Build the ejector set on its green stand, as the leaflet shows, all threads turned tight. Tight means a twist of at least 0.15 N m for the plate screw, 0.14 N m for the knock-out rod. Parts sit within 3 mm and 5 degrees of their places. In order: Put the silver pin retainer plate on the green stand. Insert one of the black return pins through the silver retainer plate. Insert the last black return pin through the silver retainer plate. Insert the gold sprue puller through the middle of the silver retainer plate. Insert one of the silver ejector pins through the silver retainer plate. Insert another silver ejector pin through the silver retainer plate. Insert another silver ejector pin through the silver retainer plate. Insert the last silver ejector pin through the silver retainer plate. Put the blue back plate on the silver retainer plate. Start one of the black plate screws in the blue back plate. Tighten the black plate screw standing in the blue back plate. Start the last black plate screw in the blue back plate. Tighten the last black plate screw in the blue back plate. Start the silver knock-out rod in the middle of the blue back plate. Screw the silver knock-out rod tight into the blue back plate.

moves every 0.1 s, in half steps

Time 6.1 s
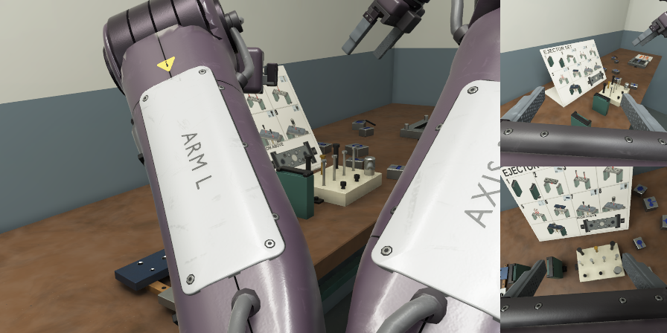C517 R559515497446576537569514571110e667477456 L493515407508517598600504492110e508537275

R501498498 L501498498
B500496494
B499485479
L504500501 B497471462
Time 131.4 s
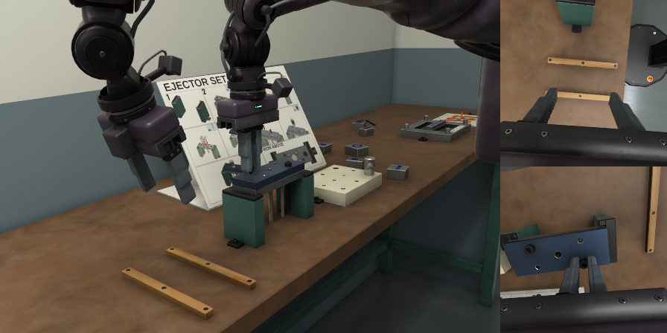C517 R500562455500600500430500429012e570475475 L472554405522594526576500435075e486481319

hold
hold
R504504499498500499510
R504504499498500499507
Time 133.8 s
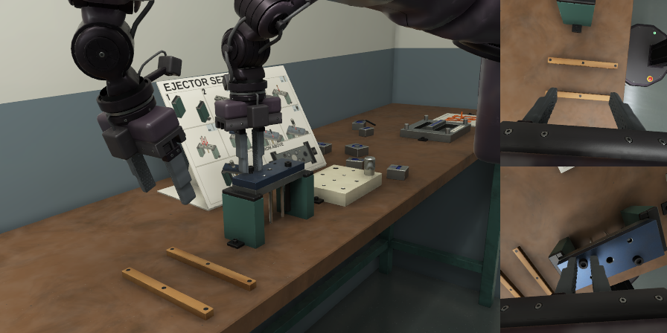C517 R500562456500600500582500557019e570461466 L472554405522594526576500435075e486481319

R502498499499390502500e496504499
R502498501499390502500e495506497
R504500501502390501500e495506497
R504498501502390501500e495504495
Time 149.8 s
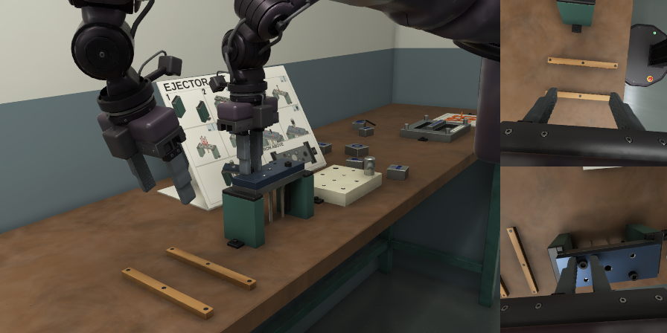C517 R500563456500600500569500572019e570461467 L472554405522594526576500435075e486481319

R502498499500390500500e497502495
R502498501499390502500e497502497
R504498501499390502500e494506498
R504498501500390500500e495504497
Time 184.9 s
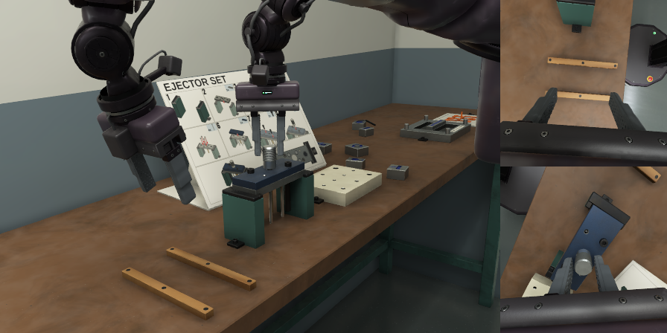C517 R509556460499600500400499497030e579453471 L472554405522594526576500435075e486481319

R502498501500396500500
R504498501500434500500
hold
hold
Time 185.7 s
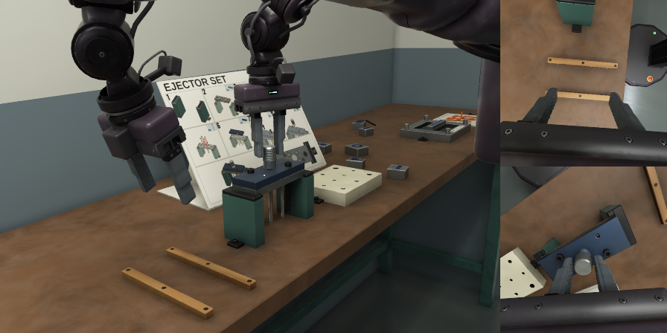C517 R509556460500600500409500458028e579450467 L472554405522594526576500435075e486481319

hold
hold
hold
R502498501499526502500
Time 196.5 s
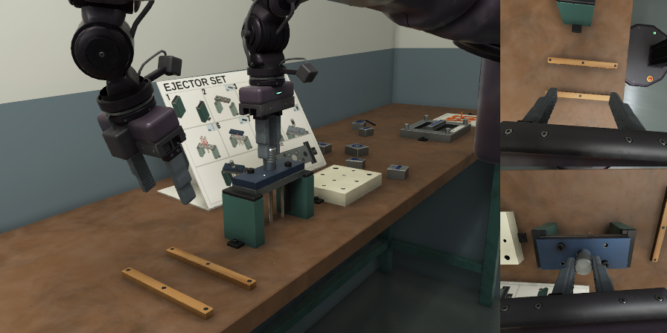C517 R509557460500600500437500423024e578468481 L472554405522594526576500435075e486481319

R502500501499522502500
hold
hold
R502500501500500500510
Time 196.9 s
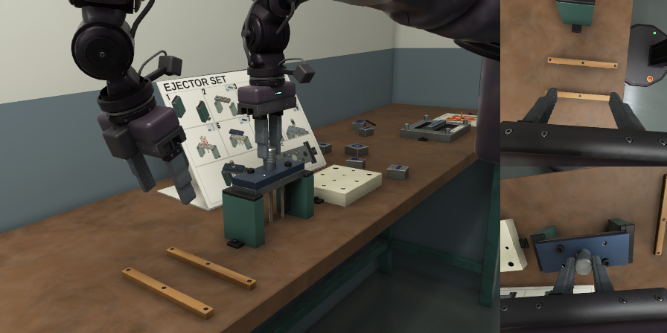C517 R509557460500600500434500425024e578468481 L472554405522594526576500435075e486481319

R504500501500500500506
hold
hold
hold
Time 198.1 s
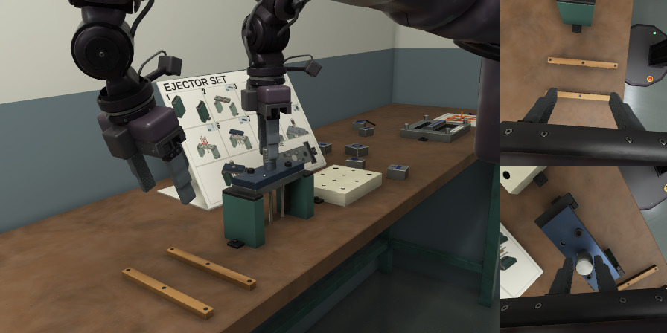C517 R509557460500600500542500409030e578460477 L472554405522594526576500435075e486481319

R504500499501392502500e496474476
R502498501499392502500
R504498501500392500500
R504498501500392500500e494492484
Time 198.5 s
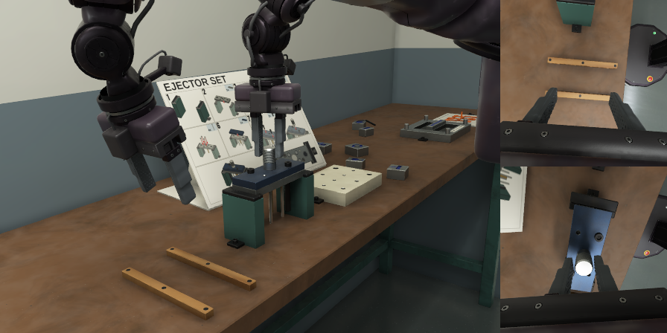C517 R509557460500600500595500469030e579454472 L472554405522594526576500435075e486481319

R502498501500394500500e495502495
R502498501499392502500e495502497
R504500499499392502500e495498495
R504498499502392501500e495502497
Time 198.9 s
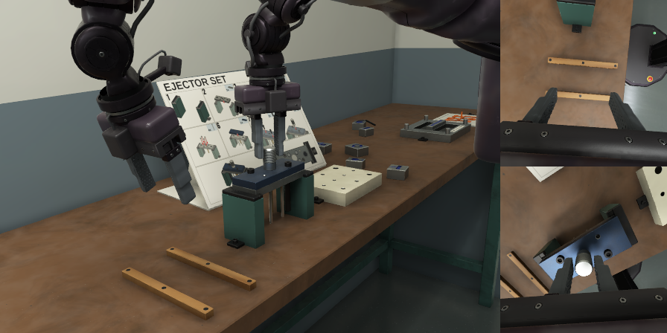C517 R509557460500600499592501539030e579453471 L471554405522594526576500435075e486481319

R504498499502392501500e494508500
R502500501500392500500e495504497
R502500501499392502500e496504499
R502498501499392502500e497502497
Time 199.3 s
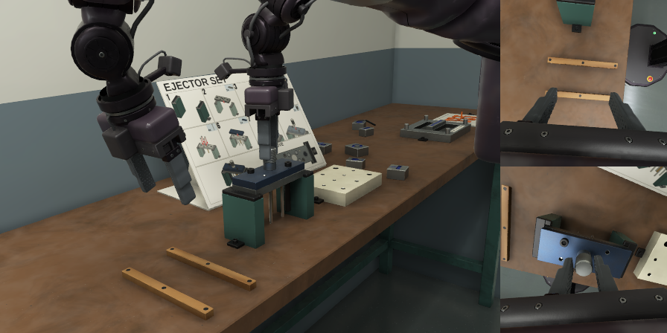C517 R509557460499600500525501597030e579453471 L471554405522594526576500435075e486481319

R504498501500392500500e495504497
R504498499500392500500e494508500
R504498499500392500500e496506501
R504498501500416500500e496506501
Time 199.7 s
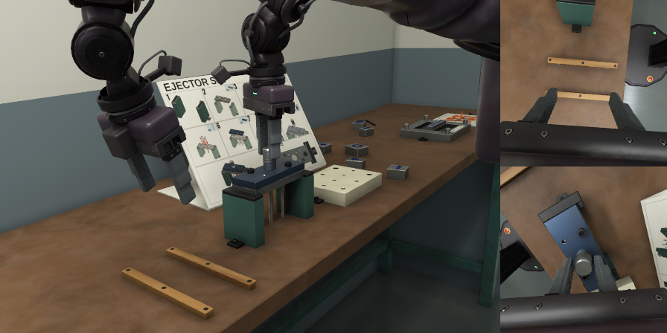C517 R509557460500600500448500586030e579454471 L472554405522594526576500435075e486481319

R502498501500460500500
hold
hold
hold
R504500499499500502470
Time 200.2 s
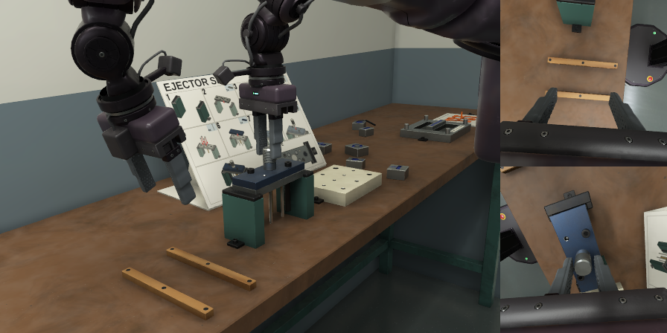C517 R509557460500600500440500580030e578454471 L472554405522594526576500435075e486481319

hold
R504498501
hold
hold
hold
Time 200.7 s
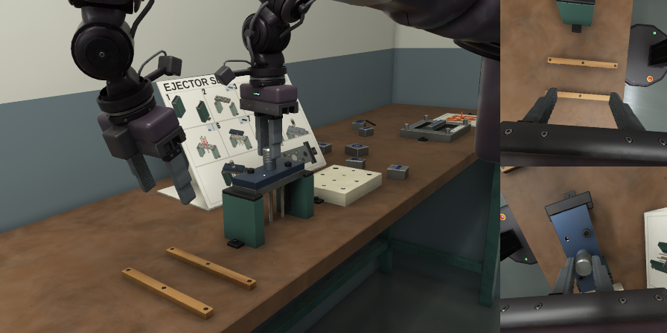C517 R509557460499600499440500580023e579454472 L472554405522594526576500435075e486481319

R502498501500524500500
R502498501500568500500
R502498501500598500500
R504498501500608500500
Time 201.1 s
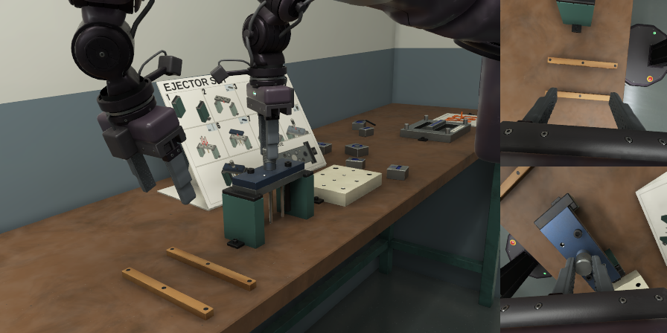C517 R509557460499600500479500598023e579457475 L472554405522594526576500435075e486481319

R504498501500608500500
R502498501500608500500
R502498501498608499500
R502498501498608499500e494526509
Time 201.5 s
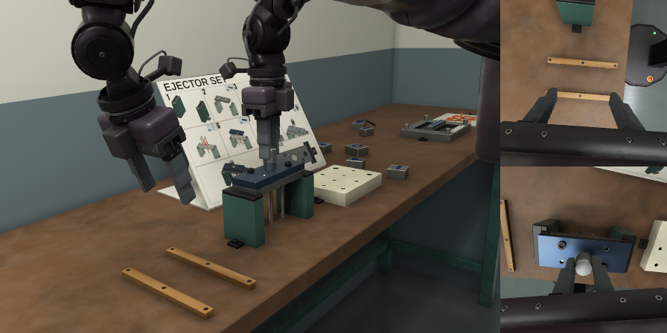C517 R509557460499600500557500582023e578464479 L472554405522594526576500435075e486481319

R502498501500608500500e495516503
R502498501500608500500e496510501
R502498501500608500500e497502497
R502498501500608500500e497502497
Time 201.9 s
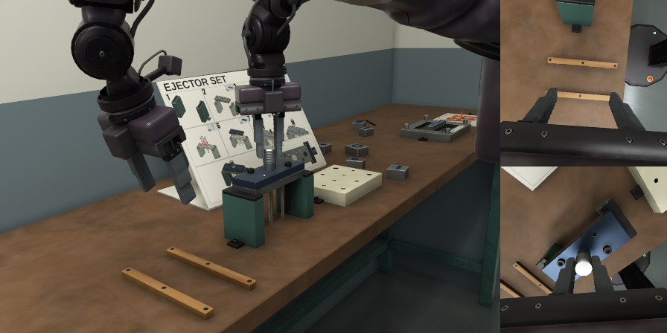C517 R509557460500600500599500514023e578466480 L472554405522594526576500435075e486481319

R502498501500608500500e497502497
R502498501500608500500e497500497
R502498501500608500500e497502497
R502498501500608500500e497504497
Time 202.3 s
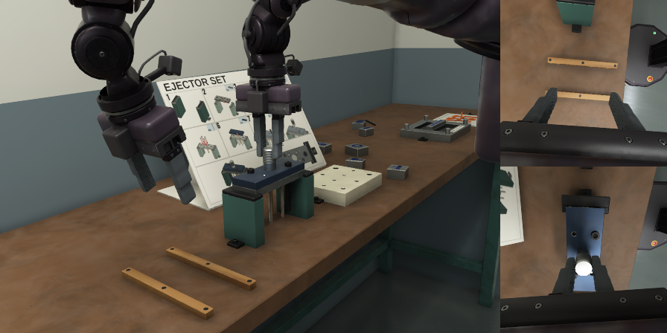C517 R509557460500600500578500437023e578466480 L472554405522594526576500435075e486481319

R502498501500608500500e497504497
R502498501500608500500e499500498
R502498501500610500500e497502497
R502498501500610500500e497500497
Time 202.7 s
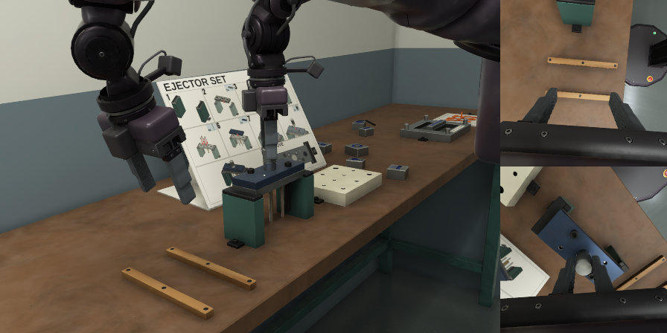C517 R509557460500600500507500400024e578466480 L472554405522594526576500435075e486481319

R502498501499610502500e496508501
R504498501499610502500
R504500499498584499500
R504500499498542499500
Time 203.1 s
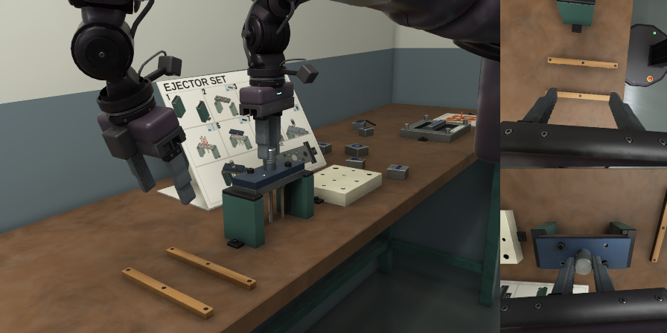C517 R509557460500600500438500422025e578469482 L472554405522594526576500435075e486481319

hold
hold
R504500499500500500522
hold
hold
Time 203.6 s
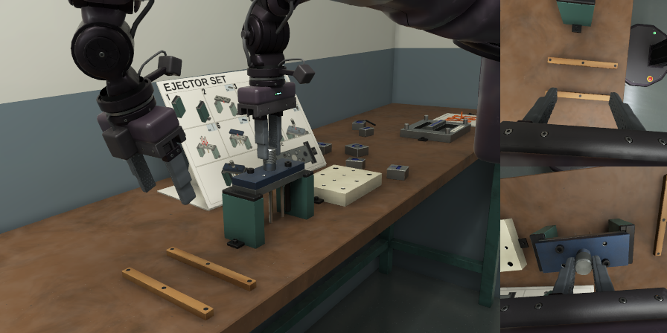C517 R509557460500600500434500425027e578470482 L472554405522594526576500435075e486481319

hold
R502498501
hold
R502494501500498500500e498490493
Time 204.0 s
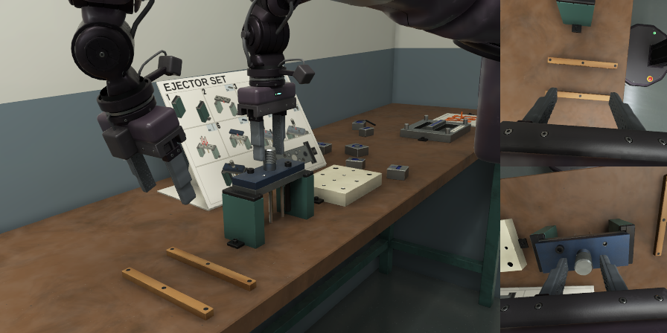C517 R509557460500600500434500425046e578470482 L472554405522594526576500435075e486481319

R504468501500484500500e502464484
R509444505500470500500e513446483
R534444526500462500500
R561460550500460500500
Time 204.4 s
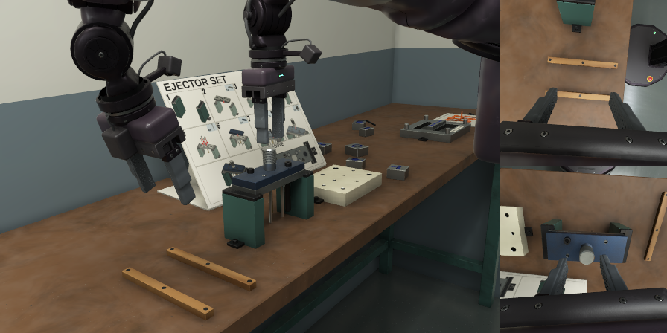C517 R511548462500600500450500414046e582460481 L471554405522594526576500435075e486481319

R575480566500462500500
R580492571500462500500e574484539
R580496571500462500500e576486533
R579496567500462500500e575490531
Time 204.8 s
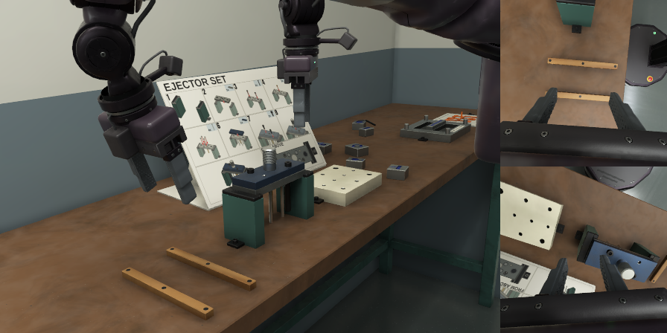C517 R528545478499600500477500403046e600456490 L472554405522594526576500435075e486481319

R579496567500462500500e574494526
R579496567500462500500e571498519
R567498558500470500500e558500514
R553498543500480500500
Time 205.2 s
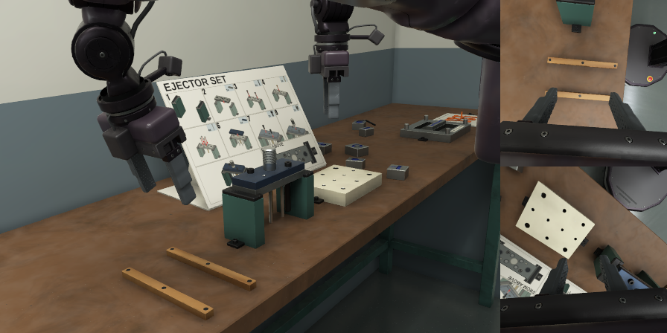C517 R544545491499600499504499400046e617456495 L472554405522594526576500435075e486481319

R529498524
hold
hold
hold
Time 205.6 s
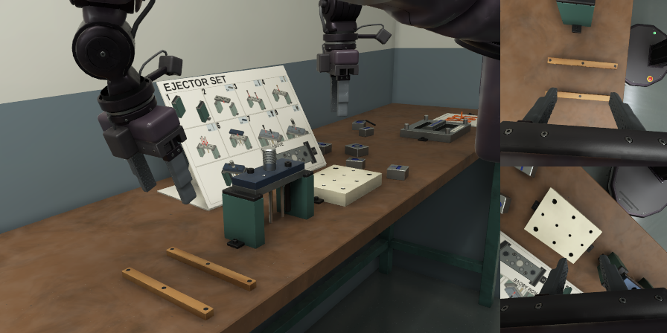C517 R547545495499600499507499400046e620456496 L472554405522594526576500435075e486481319

hold
R504498499
hold
R502498499
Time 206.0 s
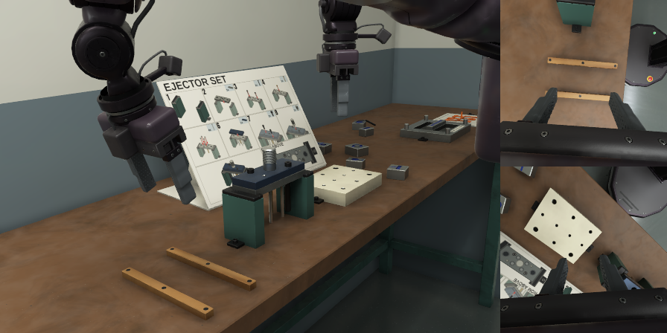C517 R547545495499600499507499400046e620456496 L472554405522594526576500435075e486481319

hold
hold
hold
hold
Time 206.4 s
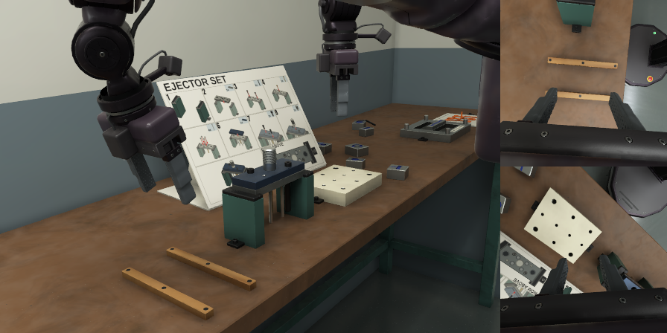C517 R547545495499600499507499400046e620456496 L472554405522594526576500435075e486481319

hold
hold
hold
hold
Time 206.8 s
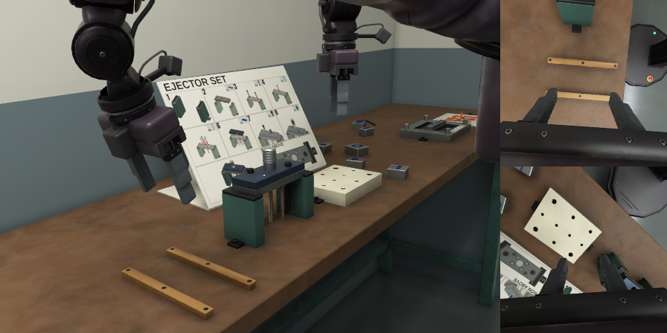C517 R547545495499600499507499400046e620456496 L472554405522594526576500435075e486481319

done
